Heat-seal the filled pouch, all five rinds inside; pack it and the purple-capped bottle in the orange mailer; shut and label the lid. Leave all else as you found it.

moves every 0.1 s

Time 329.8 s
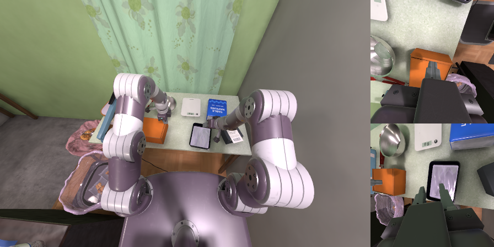C555 R535665362466582547594533510036e552557302 L467670372500600503489503401000e462561324 E500555

hold
hold
hold
R508502495500506504500 L486500501
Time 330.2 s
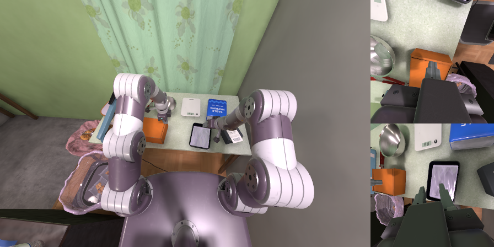C555 R535665362466582547594533510036e552557302 L467670372500600503489503401000e462561324 E500555

R517504490500513507500 L472500503500501500500
R522505487499516509500 L465500504
R522505487499516509500 L465500503
R522506488499516509500 L466500503500501500500
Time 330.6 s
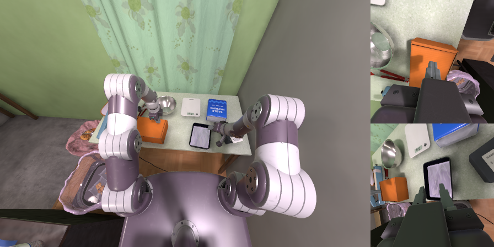C555 R544667357467578553588545489036e557559299 L453671374500600503488503401000e454562325 E500555

R521505489500517509500 L466500504
R521505488499517509500 L465500504
R522506488499516509500 L465500504501501500500
R522506487499516509500 L466500504
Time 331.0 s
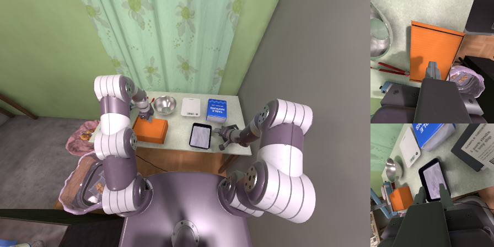C555 R553670352470574560576557468036e562561297 L438671376501600504487504401000e446563326 E500555

R522506487500516509500 L466500504500501501500
R522505488500516509500 L466500504500501501500
R522506488499516509500 L466499504
R522506488499516509500 L466500504500501500500
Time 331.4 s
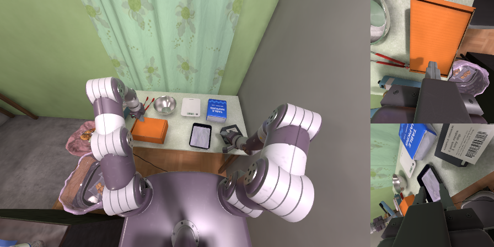C555 R562672348475571566558565452036e568564295 L424671378501600503485503401000e438566327 E500555

R522506488499516508500 L468500504
R523506488499516508500 L480500502
R523506487499516509500 L492499500
R523506487499516509500e517506497
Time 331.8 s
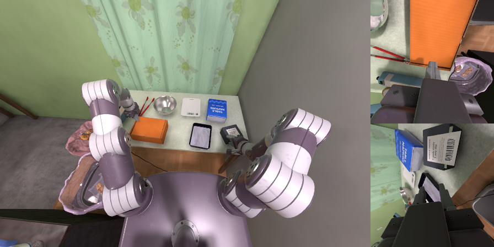C555 R572675343481569570537571440036e575567293 L417671379501600503485503401000e433569327 E500555

R523506487499516509500e517506496
R523507488499516508500e517507495
R524508490499515508500e516509495
R526510495500511506500e519511498
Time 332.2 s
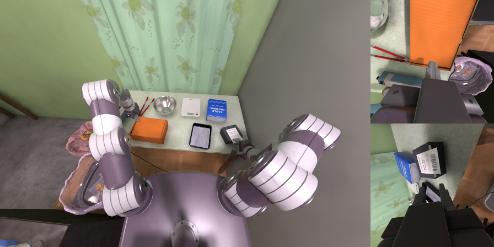C555 R582679339488568572514573433036e582570291 L417672379501600503485503401000e433569327 E500555

R529513499500507504500
R532517504500504502500
R531518506
R519511504
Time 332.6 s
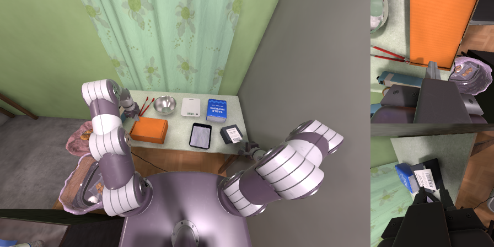C555 R594685341489568573509574433036e591577292 L417671379500600503485503401000e433569327 E500555

R507503501
hold
hold
hold
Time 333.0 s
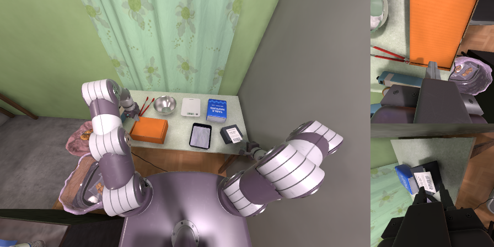C555 R594686341490568573509573433036e592578292 L417671379500600503485503401000e433569327 E500555

R497509506
R495518513
R495518516
R496512515
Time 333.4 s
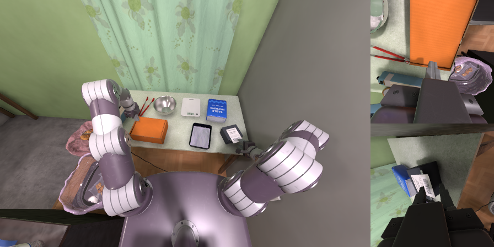C555 R593692346490568573509573433036e592584296 L417671379500600503485503401000e433569327 E500555

R496506513 L500499499
R497502512
R499499508
hold
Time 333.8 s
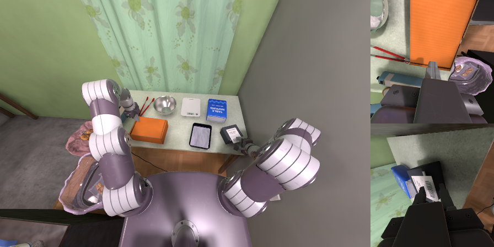C555 R592693351490568573509573433036e590586300 L417671379500600503485503401000e433569327 E500555

hold
R500499498500500500497
hold
R499499499500500500497
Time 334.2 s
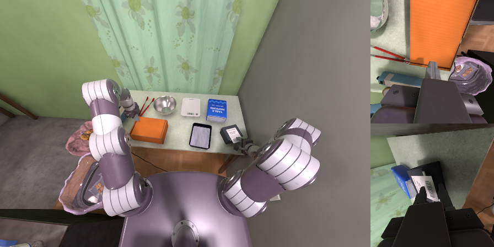C555 R592693351490568573509573433031e590586300 L417671379500600503485503401000e433569327 E500555

R499499499500500500497
R500500499500500500497
R500500499500500500497
R500499500500500500497
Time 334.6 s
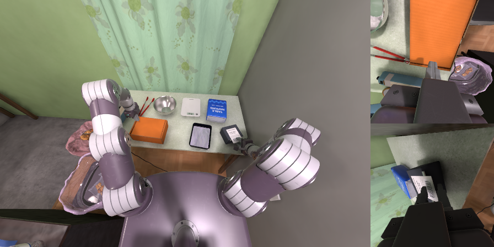C555 R592693351490568573509573433025e590586300 L417671379500600503485503401000e433569327 E500555

R500499499500500500497
R500499499500500500497
R500499499500500500497
R500499499500500500497
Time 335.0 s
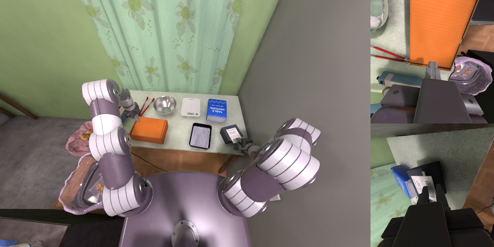C555 R592693351490568572509573432021e590586300 L417671379500600503485503401000e433569327 E500555

R500499499500500500497
R499499499500500500497
R499499500500500500497
R499499500500500500497
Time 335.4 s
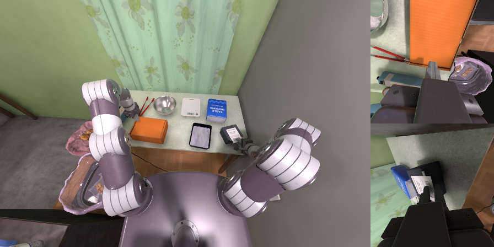C555 R592693350490568572509573432014e590586300 L417671379500600503485503401000e433569327 E500555

R500499500501500500497
R500499501501500500497
R500500501500500499497
hold
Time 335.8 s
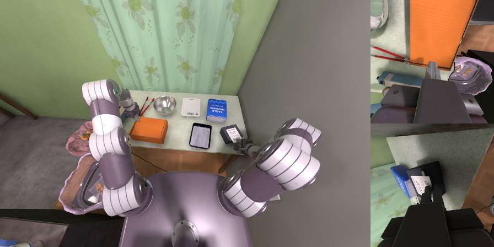C555 R592693350490569572510573432009e590586300 L417671379500600503485503401000e433569327 E500555

R499499502501501500497
hold
hold
hold
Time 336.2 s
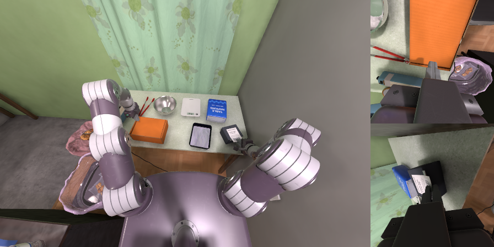C555 R592693351491567573509574433007e590586300 L417671379501600503485503401000e433569328 E500555

hold
R500499502
R501496502
R501492502
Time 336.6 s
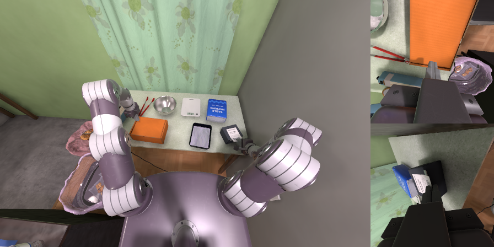C555 R592691351490568573510574433005e590585300 L417671379501600503485503401000e433569327 E500555

R501490501
R501487499
R501483497499500500497
R500475494
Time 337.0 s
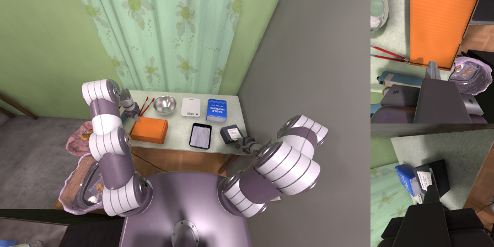C555 R592685350490568572510573432000e588580298 L417671379500600503485503401000e433569327 E500555

R499467493500500500500
R498463492
R498465492
R499477494
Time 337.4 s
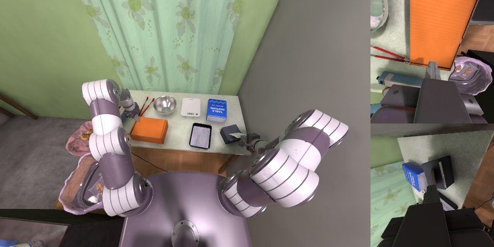C555 R592671347491568572509573432000e584567292 L417671379501600503485503401000e433569327 E500555

hold
hold
hold
R477495504501494501500
